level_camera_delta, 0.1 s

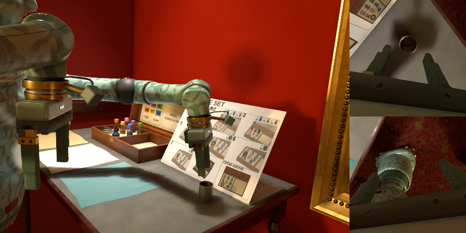R -209 191 465, 0 100 0, 1 0 -100, 110. L 100 298 775, 16 98 -6, -31 -1 -95, 60. Base. Camera 1200, 1 19 98, 100 -5 0

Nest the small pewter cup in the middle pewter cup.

R500500500 L503505499500500499500 B500500500
